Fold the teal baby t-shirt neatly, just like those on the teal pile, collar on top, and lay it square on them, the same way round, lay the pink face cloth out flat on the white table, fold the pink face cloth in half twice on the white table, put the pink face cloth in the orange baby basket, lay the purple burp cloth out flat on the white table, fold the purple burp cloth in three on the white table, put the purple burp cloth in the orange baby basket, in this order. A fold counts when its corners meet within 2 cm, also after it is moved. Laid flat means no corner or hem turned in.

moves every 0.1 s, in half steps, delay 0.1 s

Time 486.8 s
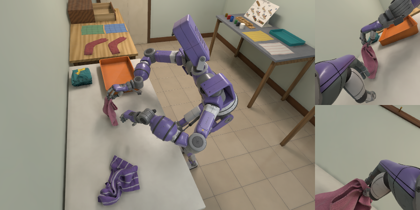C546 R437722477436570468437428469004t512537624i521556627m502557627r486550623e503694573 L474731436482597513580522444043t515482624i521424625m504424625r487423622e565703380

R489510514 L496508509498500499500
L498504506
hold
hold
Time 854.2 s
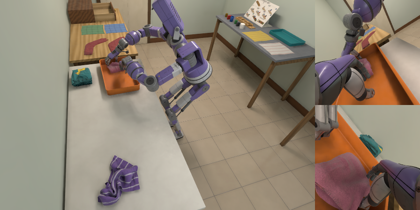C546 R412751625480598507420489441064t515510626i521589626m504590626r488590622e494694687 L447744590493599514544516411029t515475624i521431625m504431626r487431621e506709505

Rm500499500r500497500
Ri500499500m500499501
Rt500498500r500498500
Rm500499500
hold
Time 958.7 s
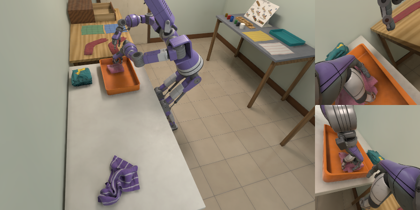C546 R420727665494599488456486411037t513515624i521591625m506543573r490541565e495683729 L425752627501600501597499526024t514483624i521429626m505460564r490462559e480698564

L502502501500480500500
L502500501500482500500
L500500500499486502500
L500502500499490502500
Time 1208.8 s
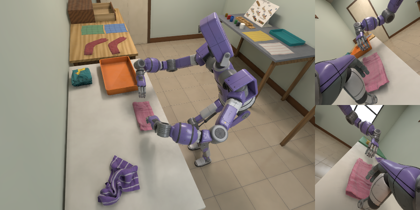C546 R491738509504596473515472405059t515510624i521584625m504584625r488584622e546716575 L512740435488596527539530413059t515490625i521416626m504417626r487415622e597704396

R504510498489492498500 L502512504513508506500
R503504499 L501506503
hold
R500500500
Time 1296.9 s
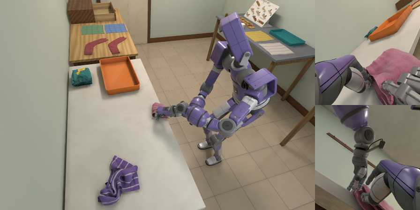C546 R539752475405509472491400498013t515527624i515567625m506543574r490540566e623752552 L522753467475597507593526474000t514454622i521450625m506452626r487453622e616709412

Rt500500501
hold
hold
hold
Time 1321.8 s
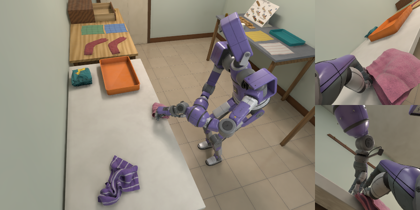C546 R548754473404509472491400498000t513541623i518551625m507545564r490543557e628753552 L522753467475597507593526474000t514454622i521450625m506452626r487453622e616709412

Rm500500502
Rm500500502r500500501
Rr500500501
hold
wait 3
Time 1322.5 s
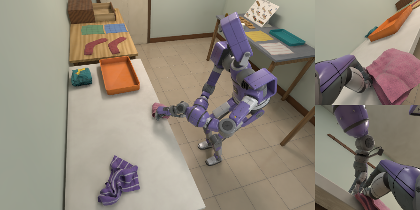C546 R548754473404509472491400498000t513541624i518551625m506544568r490542560e628753552 L522753467475597507593526474000t514454622i521450625m506452626r487453622e616709412

Ri501498500
hold
hold
Ri500497499
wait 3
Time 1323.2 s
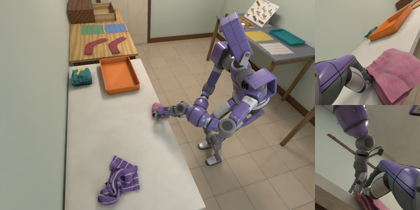C546 R548754473404509472491400498000t513541624i519551626m506544568r490542560e628753552 L522753467475597507593526474000t514454622i521450625m506452626r487453622e616709412

hold
hold
hold
hold
hold
hold
hold
hold
hold
hold
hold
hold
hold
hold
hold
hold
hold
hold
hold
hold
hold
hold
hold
Ri500497499
hold
hold
hold
hold
hold
hold
hold
hold
hold
hold
hold
hold
hold
hold
hold
hold
Ri500498499
hold
hold
hold
hold
hold
hold
hold
hold
hold
hold
hold
hold
hold
hold
hold
Ri500497499
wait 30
R506502509 L501494496
R512504518 L502486489501500498500
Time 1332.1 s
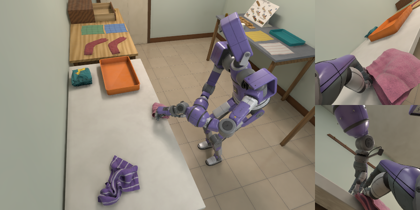C546 R548754473404509472491400498000t513541623i518552626m506544568r490542560e628753552 L522753467475597507593526474000t514454622i521450625m506452626r487453622e616709412

R518506528500498500500 L504480479
R519506534 L508476469
R512508536e517500533 L511478462500498500500
R508508536 L515480455501498503500
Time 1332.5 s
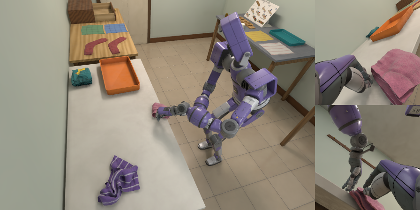C546 R551755479405509472491400498000t513541623i518552626m506544568r490542560e630754557 L523749462475597507593526474000t514454622i521451625m506452626r487453622e618707409

R503508533502500501500 L518486450501498506500
R503506533 L522488445502498508500t504477489i498515493m498506495r500496500
R500506529 L523490443503498509500t502485493i499510496m498503497
R500506526 L525490440504498512500t501494497i500505498m498500498
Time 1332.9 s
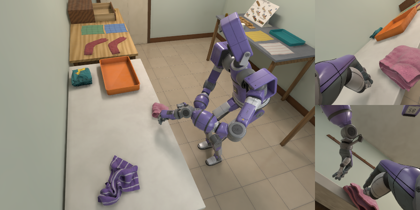C546 R552756486405509471492400497000t513541623i518552626m506544568r490542560e632753563 L527746451471595508592530476000t513453622i521450626m504451626r487451622e625705402

R499504521 L528494442503498514500t501503500i501501500m499499500
R499502516 L527496448503498514500t500504500m499499500
R498502511 L522500459502498511500i500501500
R498500506 L514500471503498507500
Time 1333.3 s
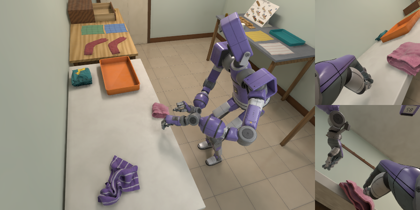C546 R552757490405509471492400497000t513541623i518552626m506544568r490542560e632753567 L532745440462592509589539478000t513456622i523449626m503450626r487449622e637705395

L508502484
Lm501500500
L500500500t501499500i499500500
L500500500499500502500m501501500
Le498494499
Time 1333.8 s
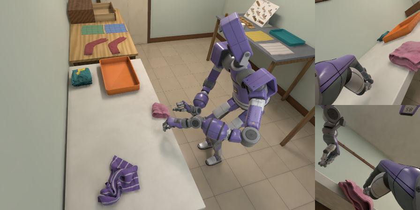C546 R552757491405509472492400497000t513541623i518552626m506544568r490542560e632753568 L533745437460591510589541479000t513457622i523450626m503449626r487449622e641704394

L500500500i500501500
hold
Ri501498500
Rt501497501i500506502m500499504r500499501
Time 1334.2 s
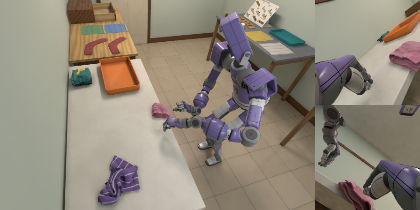C546 R552757491405509472492400497000t513541623i518552626m506544568r490542560e632752568 L533745437459591509588542479000t513457622i522450626m504449626r487449622e641704394

Rt500479503i499520503m499499520r500496514 Lm500502499
Rt498466503i501541501m498524548r499504540
Rt501456499i503548496m498548550r498537559
Rt502466497i504537495m499560534r497565546
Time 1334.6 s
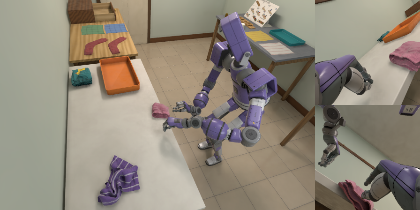C546 R552757491405509472492400497018t513524626i518569629m505544592r490537577e632752568 L533745437459591509588542479000t513457622i522450626m503450626r487449622e641704394

Rt502479496r499556521 Lt501498500
Rt501489497 Li499502499
Rm500507499r500513498
Ri499501500
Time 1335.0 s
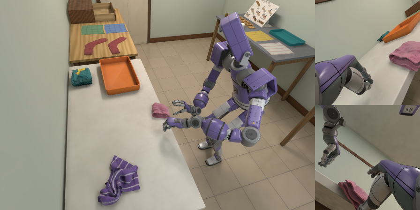C546 R552757491405509472492400497096t515490623i522606624m504603626r488599623e632752568 L533745437459591509588542479000t513457623i522450626m503450626r487449622e641704394

Rt500499500r500505499
Rt500500501i499500500
hold
hold
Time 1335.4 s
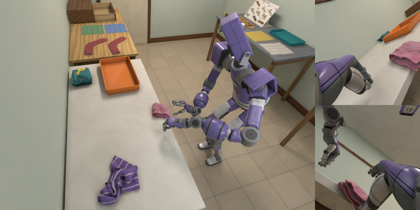C546 R552757491405509472492400497096t515487622i521607624m504606625r488606622e632752568 L533745437459591509588542479000t513457623i522449626m503450626r487449622e641704394

R494502501500502500500
R489502502500504500500
R479502503500506500500
R473504504500508500500 Lt501499500i500501500
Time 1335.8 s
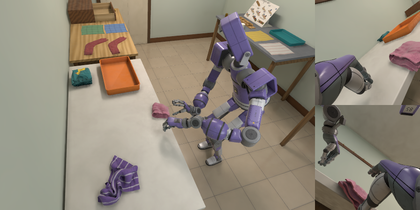C546 R551757491404509473492400497096t515488623i521606624m504606625r488607622e632753567 L533745437459591509588542479000t513457623i522449626m503450626r487449622e641704394

R467504503502508501500
R465502499502506501500
R461500494 Li500502499
R461500491
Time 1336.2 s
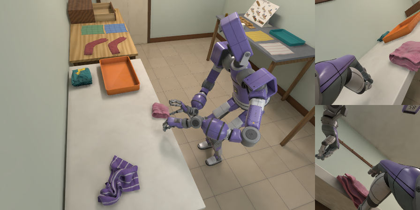C546 R544758492403508478492400497096t515488623i521606624m504606625r488607622e629753564 L533745437459591509588542479000t513457623i522449626m503450626r487449622e641704394

R460500488
R461498487
R464496486e482500476
R468496487e484500477
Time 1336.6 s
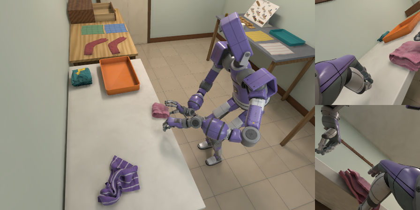C546 R536758490403508478492400497096t515488623i521606624m504606625r488607622e623752559 L533745437459591509588542479000t513457623i522449626m503450626r487449622e641704394

R476498489
R484498492
R492498495
hold
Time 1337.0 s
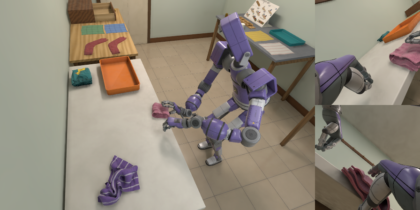C546 R530757487403508478492400497096t515488623i521606624m504606625r488607622e619752556 L533745437459591509588542479000t513457623i522449626m503450626r487449622e641704393

hold
hold
Li499502499
Lt501498499
R501500503
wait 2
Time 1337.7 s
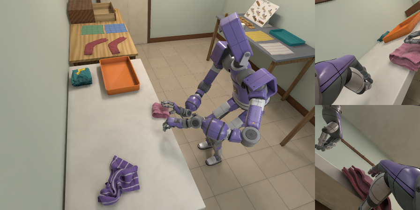C546 R530757487403508478492400497096t515488623i521606624m504606625r488607622e619752556 L533745437459591509588542479000t513457622i522449625m503450626r487449622e641704393

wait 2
R501500498500502500500
R501498498
R501496498 Li500502500
R500494500503500499500
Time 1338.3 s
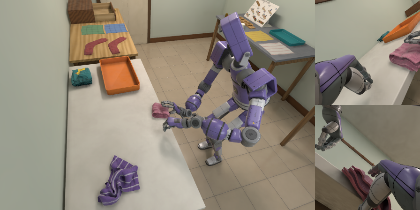C546 R530757487403508479492400497096t515488623i521606624m504606625r488607622e620752555 L533745437459591509588542479000t513457622i522449625m503450626r487449622e641704393

R500492500
R500490500
R503490499 Lt501498500
R508488503 Li499502499
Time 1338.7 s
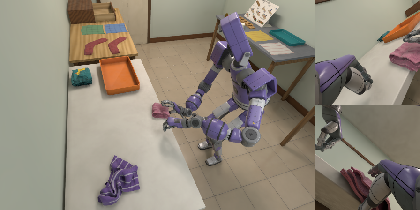C546 R530755487403509479492400496096t515488623i521606624m504606625r488607622e620752556 L533745437459591509588542479000t513457622i522449626m503450626r487449622e641704393

R514486504
R516486505
R512488503
R508490503
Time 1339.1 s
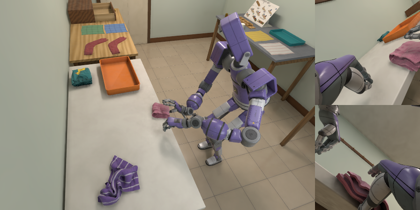C546 R533753488403509479492400496096t515488623i521606624m504606625r488607622e622752558 L533745437459591509588542479000t513457623i522449626m503450626r487449622e641704393

R504492501
hold
hold
hold
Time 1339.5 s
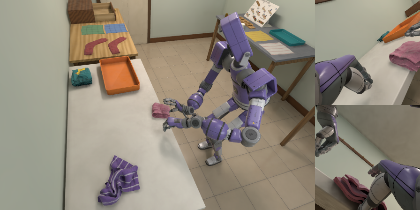C546 R534751488403509479492400496096t515488623i521606624m504606625r488607622e623752559 L533745437459591509588542479000t513457623i522449626m503450626r487449622e641704393

R502500501496500499500t500510501i500494501m500494500r500495500 Lt501499499
R501500503494500498500t500516501i500489501m500489500r500489500
R501500503492498497500t500515501i500488501m500488500r500489500
R501500503492498497500t500513500i500488500m500488500r500489500
R502500501491498499500t500512500i500488500m500488500r500489500
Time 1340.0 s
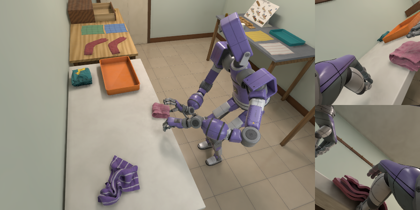C546 R534751488403509478491400500079t515502624i521596625m504596625r488597622e623752559 L533745437459591509588542479000t513457622i522449626m503450626r487449622e641704393

R502500501491498499500t500505500i500488500m500488500r500489500
R501500503492500497500t500504500i500495500m500495500r500490500
R501500503492500497500t500502500i500496500m500495500r500496500
R501500503492498497500t500507500i500497500m500499500r500495500
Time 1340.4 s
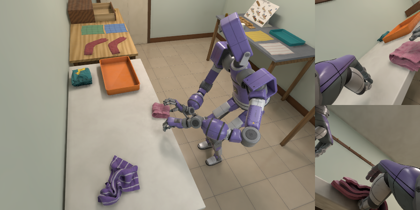C546 R534751489403509477489401505057t515511624i521582625m504583625r488584622e624753559 L533745437459591509588542479000t513457622i522449626m503450626r487449622e641704393

R501500503491498499500t500501500i500498500m500498500r500499500
R501502503491498499500t500504500i500497500m500498500r500495500
R502502501492500497500t500499500i500501500m500499500r500501500
R502500501492500497500t500499500i500501500
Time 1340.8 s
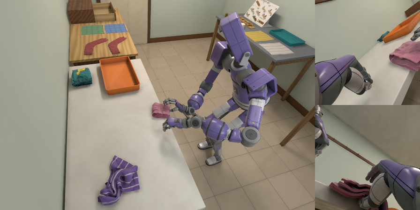C546 R534751489404509475488401511051t515514624i521580625m504581625r488580622e624753559 L533745437459591509588542479000t513457622i522449626m503450626r487449622e641704393

R501500503492498497500
R499500502491498499500
R501500503491498499500
R502500501494500498500
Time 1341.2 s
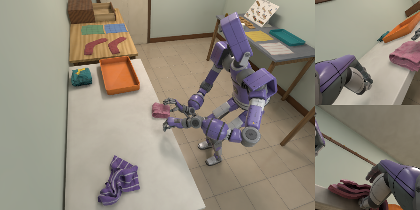C546 R534751490404509474486402517052t515514624i521580625m504580625r488581622e624753558 L533745437459591509588542479000t513457622i522449626m503450626r487449622e641704393

R502502501492498497500
R501500503492498497500
R501500503494498498500
R500500500496500499500
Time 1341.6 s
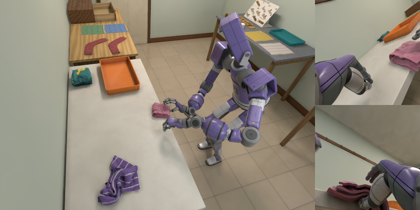C546 R535751490404509472485404522052t515513624i521580625m504580625r488581622e624753558 L533745437459591509588542479000t513457622i522449626m503450626r487449622e641704393

R500500500
hold
hold
R500502500t500503500i500497500m500497500r500497500
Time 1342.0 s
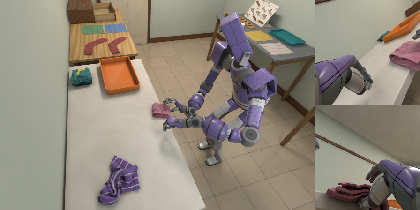C546 R535751490404508472484404524052t515513624i521580625m504580625r488581622e624753558 L533745437459591509588542479000t513457622i522449626m503450626r487449622e641704393

R499504497t500505500i500495500m500495500r500495500
R499504497r500495500
R501504498t500504500i500495500m500495500r500495500
Rt500504500i500495500m500495500r500494500
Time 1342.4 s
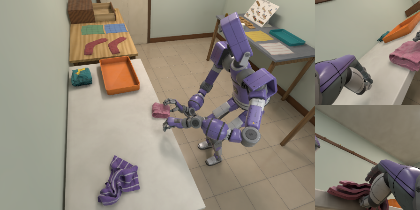C546 R535752490404508472484404524043t515518624i521576625m504576625r488576622e624753557 L533745437459591509588542479000t513457622i522449626m503450626r487449622e641704393

R501504498t500504500i500495500m500495500r500494500
R499504497t500504500i500495500m500495500r500494500
R499504497t500504500i500495500m500495500r500494500
Rt500504500i500495500m499495500r500494500
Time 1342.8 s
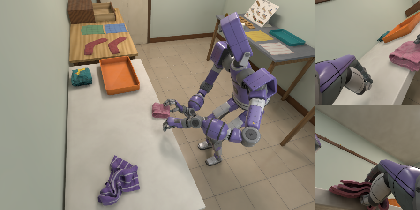C546 R535753489404508472484404524033t515522624i521570625m505570625r488569622e624753557 L533745437459591509588542479000t513457622i522449626m503450626r487449622e641704393

R500504500t500505500i500495500m499495500r500494500
R498504499t500505500i500495500m500495500r500494500
R499504497t500505500i500495500m500495500r500494500
Rt500505500i500495500m500495500r500494500
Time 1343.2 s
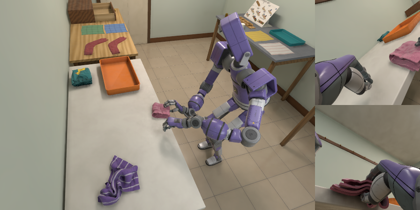C546 R535754489404508472484404524021t515527625i521563625m504563625r488561622e624753556 L533745437459591509588542479000t513457622i522449626m503450626r487449622e641704393

R501504498t500505500i500495500m500495500r500494499
Rt500505500i500494500m500495500r500494499
R498504499t500506500i500494500m500494500r500494500
R498504499t499506500i500493500m500494500r500495500
